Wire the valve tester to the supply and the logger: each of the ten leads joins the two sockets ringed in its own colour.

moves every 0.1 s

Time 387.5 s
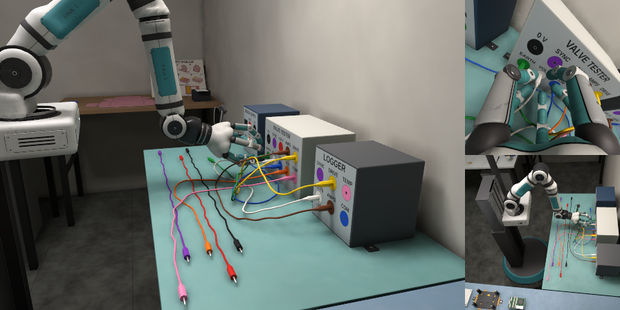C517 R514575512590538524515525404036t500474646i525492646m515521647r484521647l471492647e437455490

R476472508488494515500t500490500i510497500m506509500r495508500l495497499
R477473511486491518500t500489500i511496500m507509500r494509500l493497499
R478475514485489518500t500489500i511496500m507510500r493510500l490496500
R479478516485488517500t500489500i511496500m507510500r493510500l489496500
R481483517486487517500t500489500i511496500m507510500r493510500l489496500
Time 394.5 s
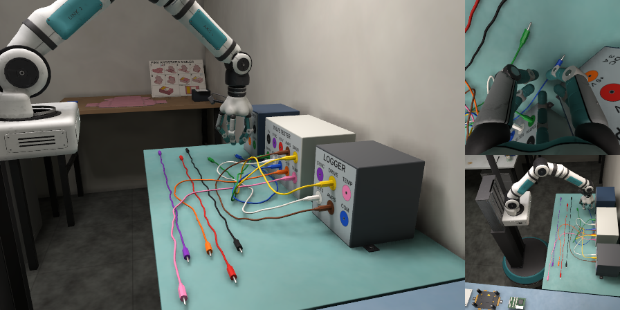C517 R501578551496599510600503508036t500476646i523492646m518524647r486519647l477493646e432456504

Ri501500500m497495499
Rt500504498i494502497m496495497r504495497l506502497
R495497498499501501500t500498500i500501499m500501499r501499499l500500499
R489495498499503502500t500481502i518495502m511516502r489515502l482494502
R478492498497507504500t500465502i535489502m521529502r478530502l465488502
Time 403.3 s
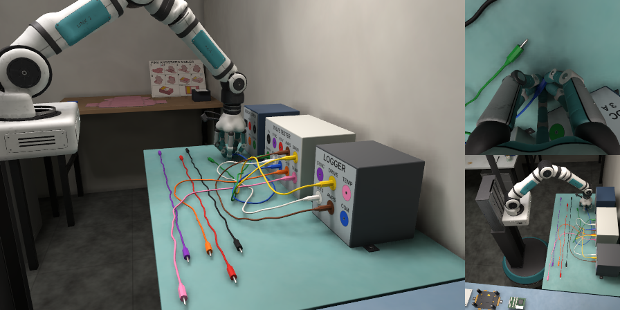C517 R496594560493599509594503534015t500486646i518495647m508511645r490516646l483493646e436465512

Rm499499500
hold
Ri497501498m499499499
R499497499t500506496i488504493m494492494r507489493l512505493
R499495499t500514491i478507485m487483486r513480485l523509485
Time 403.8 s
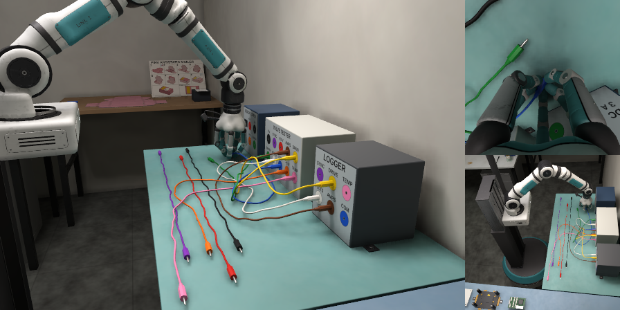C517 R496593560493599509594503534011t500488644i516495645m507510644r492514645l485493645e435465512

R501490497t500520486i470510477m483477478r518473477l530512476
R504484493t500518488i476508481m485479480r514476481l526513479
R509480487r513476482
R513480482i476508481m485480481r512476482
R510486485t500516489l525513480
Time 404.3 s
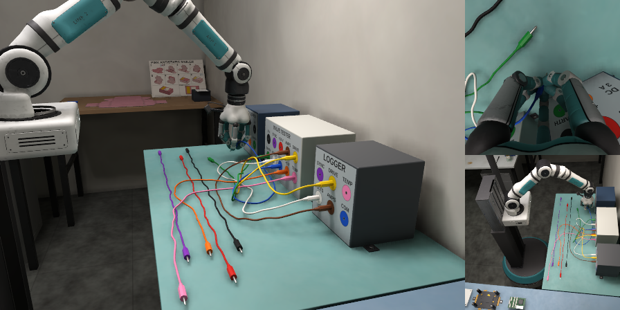C517 R501585555494599509594503534006t500490643i511496643m506508643r495513644l488493644e435461508

R504494492
R500498498
hold
Ri476508480r511475481l525514480
R498497494499502499500
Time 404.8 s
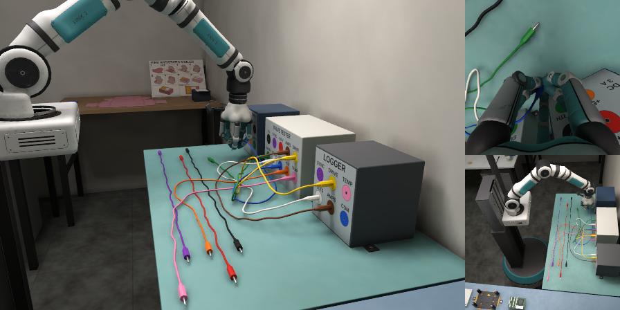C517 R501585554494599509594503534006t500490643i511496643m506508643r494513644l488493644e435461507

R495495488498504499500
R489490476497509498500
R485487464495514496500
R484484455494517494500
R484485451495519493500i475508479m486480481r510475481l524515480
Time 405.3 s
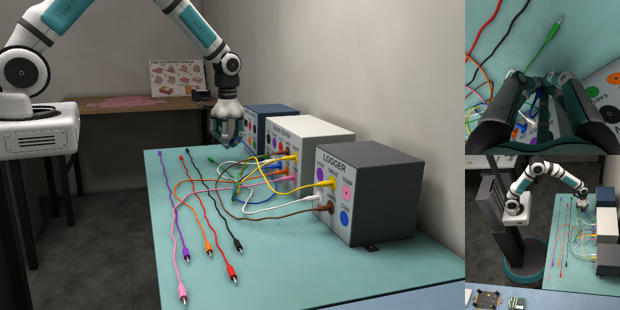C517 R495579536502600502599498511006t500490643i511496643m506508643r494513644l488493644e427450500

R487486448496520492500
R491487446497520491500
R494489446498519489500
R497490446499519489500r509474481
R501492445500519489500
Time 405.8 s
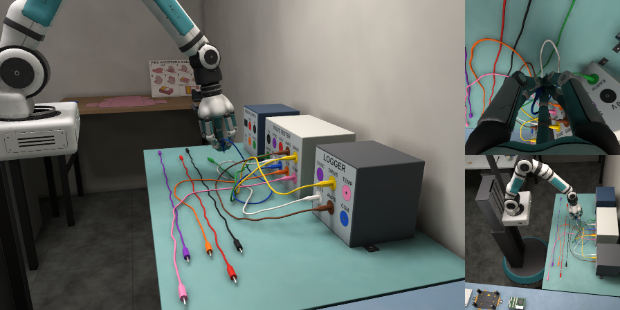C517 R492573507520598495594479475006t500490643i511496643m506508643r494513644l487493644e414438487

R504494445501519488500
R506495446503519488500i475509478m486480482l524516480
R509496448506520489500i476508481m485480481r514476480l526512479
R511497451508521489500
R512498454509522490500
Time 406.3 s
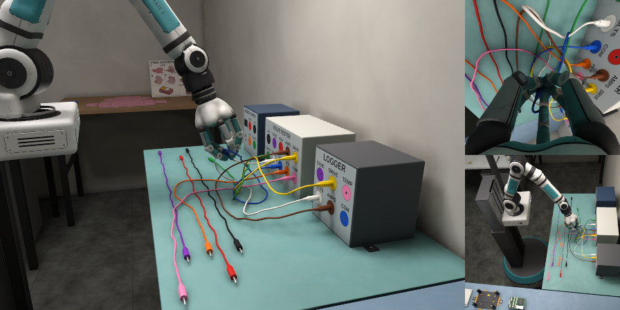C517 R497571479538592494572466439006t500490643i511496644m506508643r495513644l488493644e409435477

R512499458510522491500
R513500461510522491500
R514501463511522491500
R516501464512521490500
R518501464513520490500
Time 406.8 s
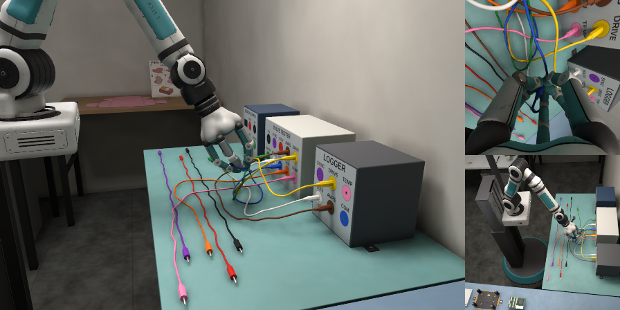C517 R506572460551586495535474410006t500490643i511496644m506508643r495513644l488493644e413436469

R518502464513520490500
R521503463514519489500
R523504463514518488500
R526506463514515488500
R529508462514512487500
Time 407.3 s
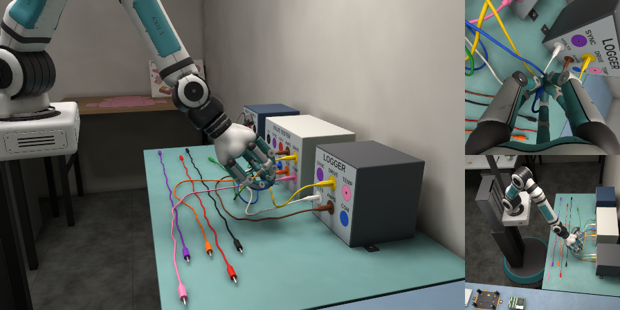C517 R519575440566575498501496400006t500490643i511496644m506508643r495513644l488493644e422442459

R533510461515508486500
R536512462515503485500
R537513465514498486500
R536513469513494487500
R529511477510493489500
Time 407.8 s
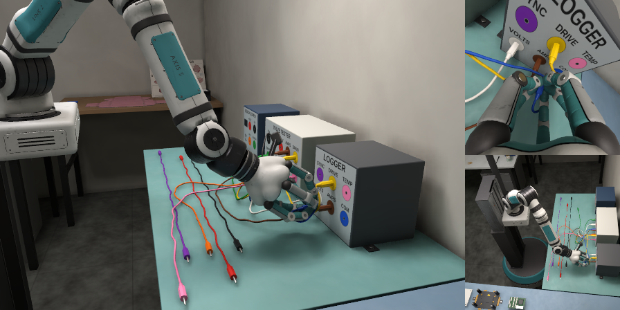C517 R539582423582555516504523403006t500490643i511496644m506507643r495513644l488493644e437461440

R519507484507495493500
R511503492503497496500
hold
hold
hold
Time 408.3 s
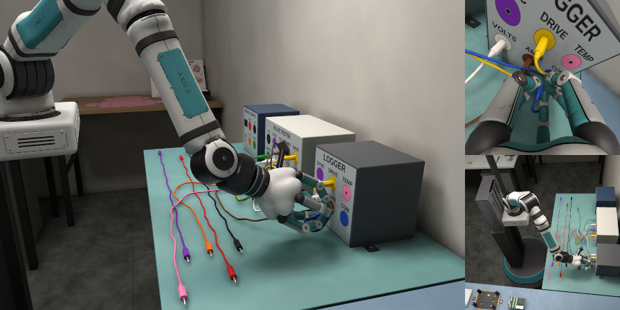C517 R543583419584550522509527404006t500490643i511496644m506507643r495513644l488493644e440469435

hold
hold
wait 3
R502498498499500505500
R505498496498501509500
R507497495497501511500
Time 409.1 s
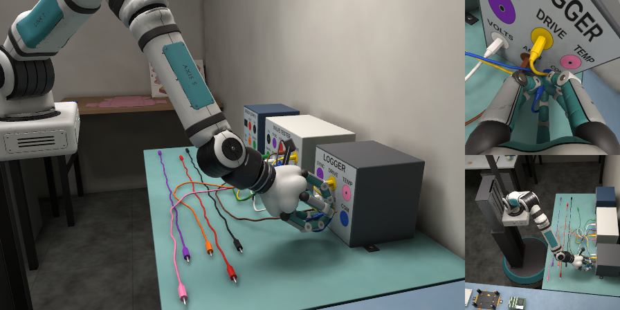C517 R545584419579557521507526404006t500490643i511496644m506507643r495513644l488493644e440467436

R507497495497501510500
R507500496498501506500
R505503498
R504504498
R503503499
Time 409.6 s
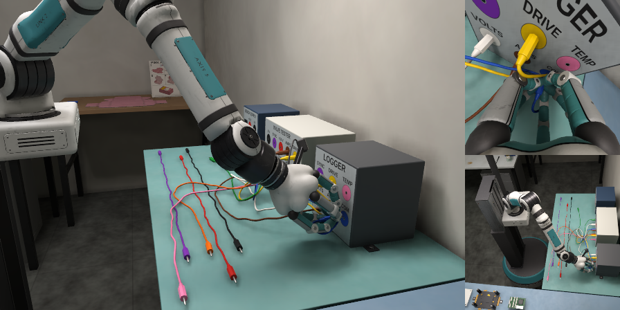C517 R547585417575564519504524403006t500490643i511496644m506507643r495513644l488493644e441468437

R502502499
R502502499500500500500
R503501500
R504499501
R503498502
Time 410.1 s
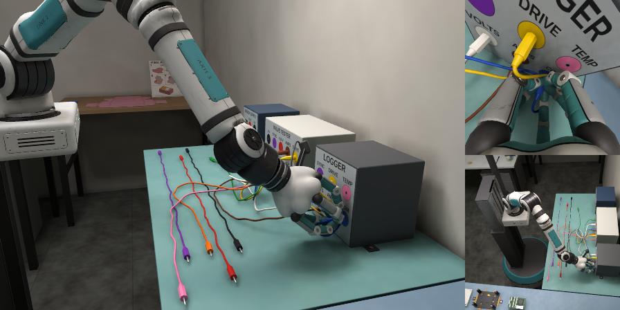C517 R549585417575564519504524403006t500490643i511496644m506507643r495513644l488493644e442469437

R503498502
hold
hold
R500499501502500494500t500520485i473510476m482476476r516472475l530513474
R499500500504500487500t500524481i468511469m480473469r519469468l535515467
R499501500504500484500t500525480i467511467m479472467r519468467l535515466
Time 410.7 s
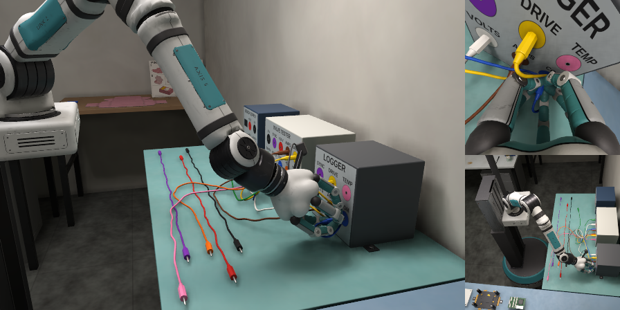C517 R549586417580557521506526404006t500491643i511496644m506507643r495513644l488493644e442471435

R499499500504500483500
R499498500504500483500
R499499500504500484500
R499498500504500483500
R500498500503500485500i470510470
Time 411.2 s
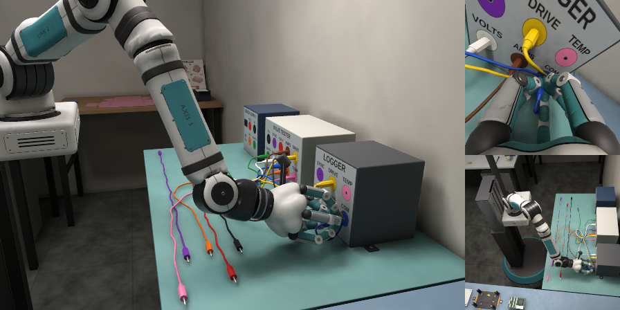C517 R548586417592530524515530406005t500491643i508497642m506507643r496513643l489493643e445481430

R502496501501500496500
R504495501498500507500
R505494502497500511500
R507495502497500511500
R508496503499500504500
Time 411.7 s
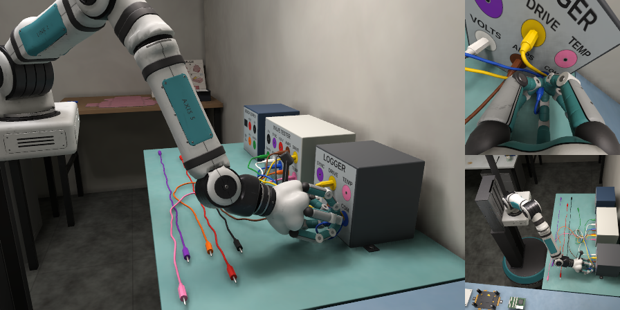C517 R549586417589538523512529405005t500491643i508497642m506507643r496513643l489493643e444477431

R508498503501500497500
R509499502502500492500
R512499503502500490500
R513498503501500493500
R514498503
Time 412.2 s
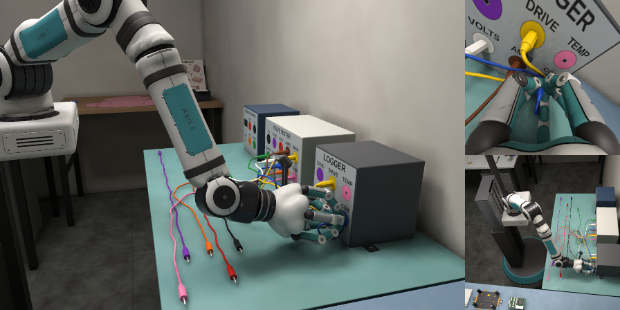C517 R550586417593529524514531406005t500491642i508498641m505507642r496513643l489493643e445482430

R516498504500500498500
R519497505
hold
hold
hold
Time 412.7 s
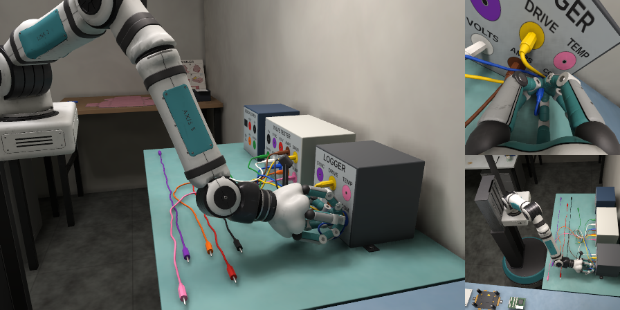C517 R551586417593529523514531406004t500492642i508498641m505507642r496513643l489493643e446482430

R521498505500500499500
R523499505500500500500
R523499505
R523499505500500499500
hold
hold
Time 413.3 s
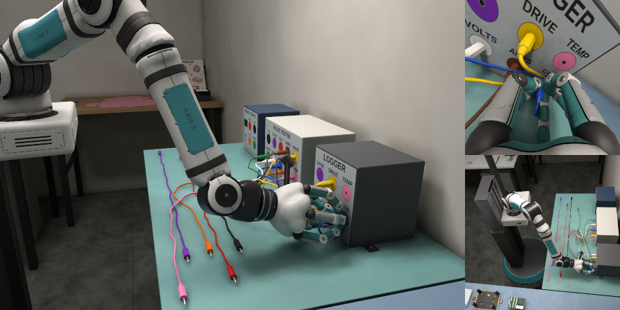C517 R551586418593530523513532406004t500492642i508498641m505507641r496513643l489493643e446482431

R525499506500500499500
R528499507500500500500t500523482i471509472m480472470l533516468
hold
hold
hold
R513499503500500499500
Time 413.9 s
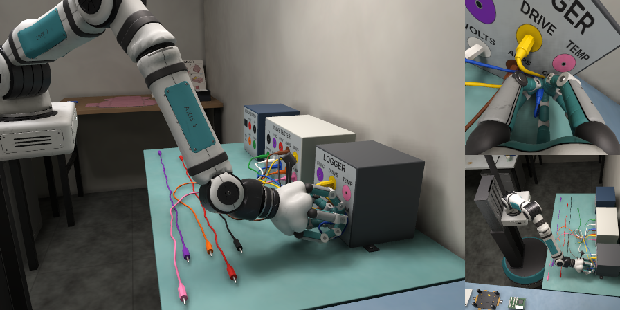C517 R552586418592531523512532406004t500492641i507498640m505508641r496513643l489493643e446482431

R502499500500500500500t500522484i472509474m481472471r518469469l533515469
R501499500t500514490i480506484m486480482r513476480l524512480
Rt500497499i499500498m498497497r501493495l505505495
Rt500485504i514495505m508511504r491507503l489500503
R504499503t500485505i516495506m509513505r490509504l487499504
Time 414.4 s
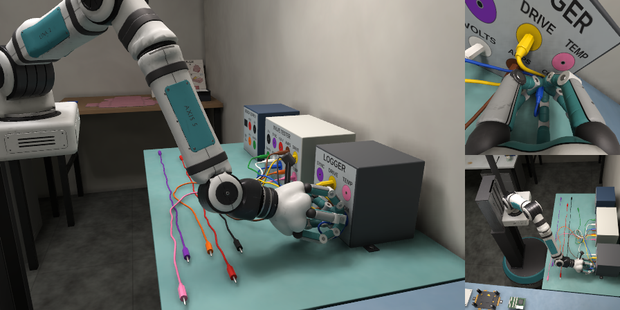C517 R551585417592531523512532406009t500488642i510496641m507509642r495513643l487492643e445480431

Rt500484505i518494506r488509504l486500504
Rt500485505i520494507m504506502r487511505l487500504
Rt500485506i521493508m504504502r487512506l487500504
R500501503t500485506m504504502r488513506l488499504
R491503501500499495500t500486505i515495505m502502500r490512505
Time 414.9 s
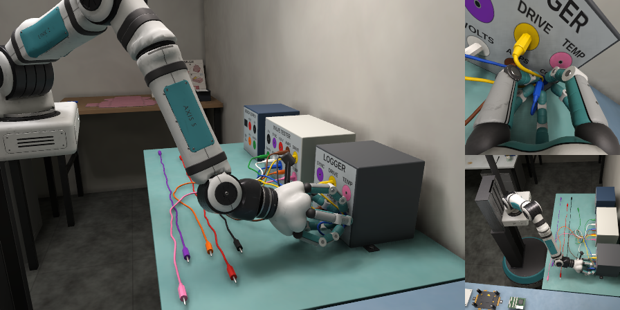C517 R551585417593530522512532406031t500478645i520493644m515520647r486518645l477494646e445480431

R481504499500498491500t500487505i514496506m501500500l491498503
R476505496500498494500t500494502i507498502m500499500r493509504
R477502495t500507497i492503497m497496498r501499499l507501497
R486500498t500515494i482506492m493491495r509489494l517503493
R494499500t500518492i478507490m490487492r514482490l522505490
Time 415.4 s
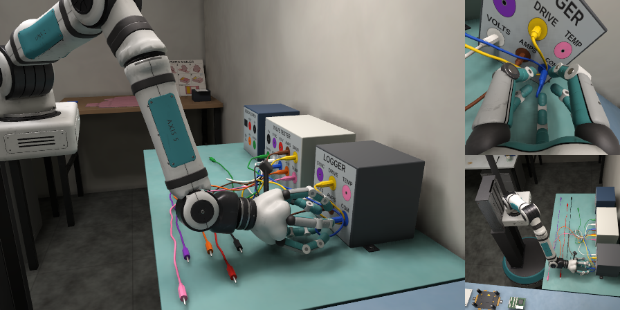C517 R542586415594522524517531406034t500473646i525492646m513517645r484522646l476493646e443482426

Rt500501500i501500500m502502501r501500500l499499500
Rt500503499i496501499m497497499r503496498l504501499
Rt500494504i507498505m505507505r495506505l493498505
Rt500500502i501500503m501501503r499501503l499500503
Rt500501502i500500503m501501503r499500503l499500503
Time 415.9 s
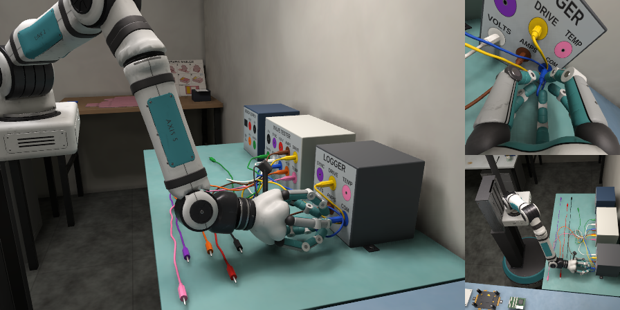C517 R542586415594523525517531406024t500478646i519494645m511515645r489516645l482494645e443482426

Rt500504500i497501501m498498501r501497501l503501501
Rt500505500i495501500m497496500r502496500l505501500
Rt500505500i494502500m497496500r503496500l505502500
Rt500505500i494502500m497496500r503496500l505502500
Rt500505500i494502500m497496500r503496500l505502500
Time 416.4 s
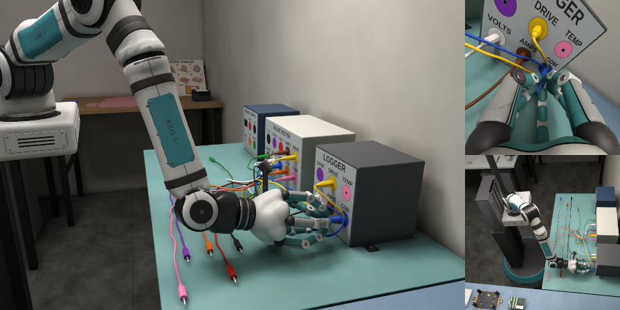C517 R542586415594523525517531406015t500484647i514495647m508512647r491513647l486496647e443482426

Rt500505500i494502500m497496500r503495500l506502500
Rt500505500i494502500m497495500r503495500l506502500
Rt500505500i492503501m496495500r504495499l507502500
Rt500506499i491503500m495493501r505493501l508502501
Rt500501499m495492499r506493500l509503499
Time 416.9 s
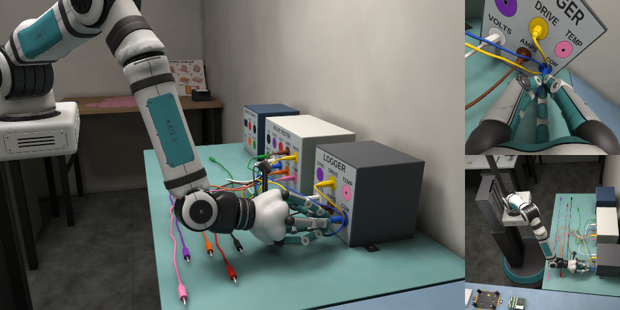C517 R542586415594523525517531406006t500490648i509496651m506509650r493510650l490497650e443482426

Ri496502497m494491497r507491498l505502497
Rt500500499m496495497r507491496
Rt500511494i480507489m488484489r512484489l520507489
Rt500523485i462513472m478470472r522471471l537513473
Rt500533474i449517452m470461452r529461451l549517453
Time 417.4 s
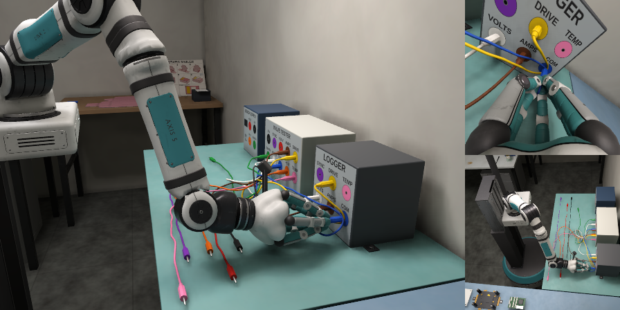C517 R542586415594523525517531406000t500490647i508497651m505506650r495506650l492497651e443482426

Rt500533473i449517449m470460450r529460449l550517449
hold
Rm471460450
hold
hold
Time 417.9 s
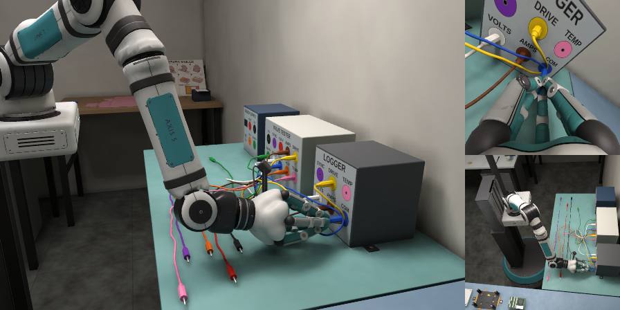C517 R542586415594523524517531406000t500492646i507497651m504506650r496505650l493498650e443482426

R503499502r529461451l549516450
R507499503t500528478i454516457m473463458r526464458l545515458
R509499504t500525481i458516464m475467465r524467465l541514465
R512498504t500523483i460515467m476469468r523469468l539513467
R515498505t500524483i459515466m476469468r523468467l541512466
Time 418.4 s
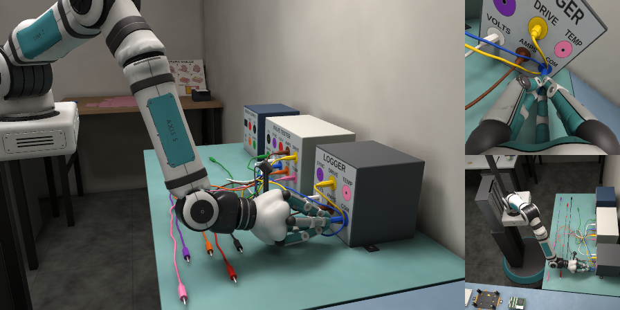C517 R542586415594523524517531406000t500492646i507496651m505504649r497506650l492498651e443482426

R517499505t500525482i458516464m475468466r523467465l542513464
R520498506t500525481i457516462m474467464r524466464l543513463
R522498507t500526480i455516461m473467463r524465463l544513462
R522498507i455516459m473466461r524464461l545512460
R523498506t500527479i454516458m473465460r525464460l546511459
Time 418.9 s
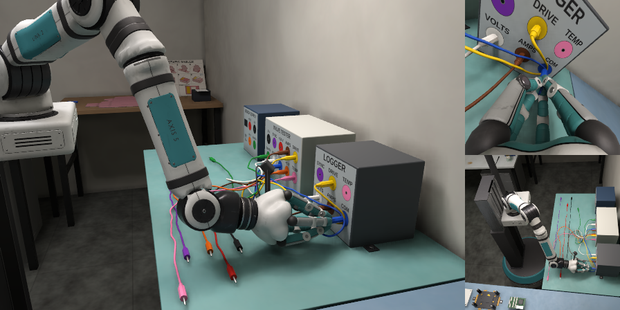C517 R543586415594523524516531406000t500492646i508496651m505504649r497506649l492500650e444483427

Ri453516457m472465459r525463459l546512458
Rt500528478i452517455m472464458r526463458l547511456
Rt500528477i452517453m471463456r526462456l548511454
Rt500529476i451517452m471463454r526461454l549511453
Ri450517450m471463453r527461453l550511451
R519498506t500530475i450518449m470462452r527460452l550511450
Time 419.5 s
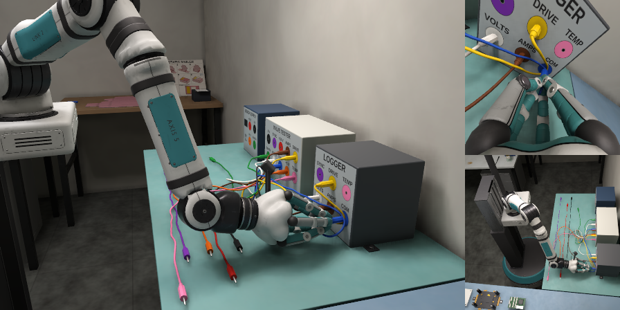C517 R543586415594523524516531406000t500493645i508495651m505504649r497506649l492501650e444483427

R512499503500500500500
R507499501
R503499501m470463451r527460451
R502499501t500526479i454516457m473467459r524464459l545510458
R503499502500500500500t500511491i475510479m485484481r511482482l522504483
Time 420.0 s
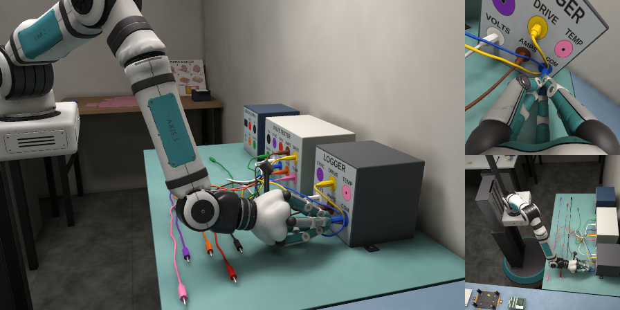C517 R542586415594523524516532407000t500493645i508495651m506503649r498506649l492500650e443482427

Rt500493499i502502493m502508497r494505497l497496494
Rt500488501i513498497m507514499r490511499l486493499
Rt500486503i511498496m506514498r489510498l488492497
Ri508498499m505509500r491510499l489494498
Rt500497501i503499500m502503500r493507499l497498499
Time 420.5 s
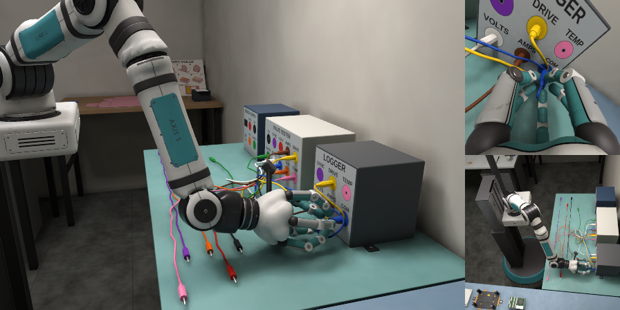C517 R543587415594523524516532407026t500478647i519494646m512517646r488516645l480493645e444482427

Rt500501501l500500501
R502498501t500502500r496503501
R507498503499499500500r497502502
R511499504r499501502l501501500
R512499505499500500500r500499502
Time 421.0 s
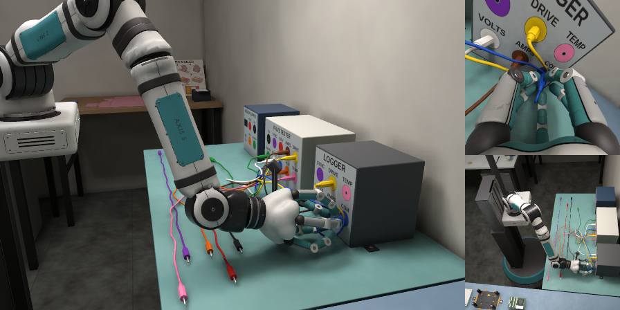C517 R547586416594524525517531406028t500480647i519493647m512517646r485520646l481493647e444483428

R508499504r501498501
R503498503r502498501
R500498501r502498500
Rr501500500
Rt500504500i496501500m498497500r503497500l504501500
Rt500505500i495502500m497496500r504495500l505502500
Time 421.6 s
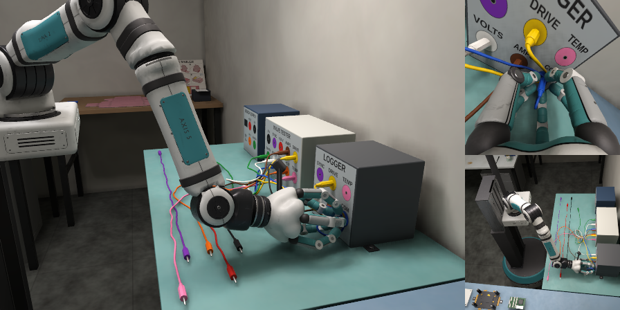C517 R549586417594524524516530406025t500481647i518494647m512516647r487518647l481494647e445483429

Rt500505500i495502500m497496500l505502500
Rt500505500i495502500m497496500r504495499l506502500
Rt500505500i495502500m497496500r504495499l506502500
Ri495502500m497496500r504495500
Rt500502499i497501498m499498499r501498499l504501498
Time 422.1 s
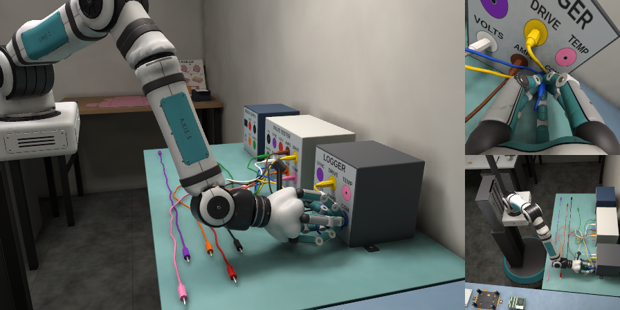C517 R549586417594524524517530406011t500488648i513496648m508511647r492511647l487496648e445483429

Rt500513493i482505489m490486490r510486490l518506489
Rt500521487i473509480m484478481r516478481l528509480
Rt500518489i476508483m486481484r514481484l525508482
Rt500516491i479507486m488483487r512483487l522507485
Rt500514492i481506488m489485489r510485489l520506487
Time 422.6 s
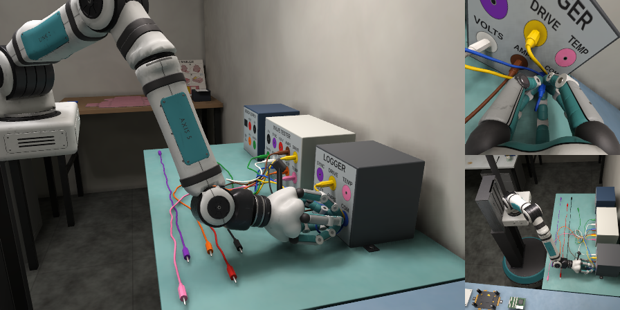C517 R549586417594524524517530406007t500489647i511497647m507509646r493510646l489497647e445484429

Rt500512493i483505489m490487490r509487490l518505489
R498499499t500511493i484505490m491488491r508488491l516505490
R496499499t500511494i485504491m492489492r508489492l515504491
R493499498t500510495i486504492m492489493r507489493
R490499498l514504492
R487498497500498500500m493490493
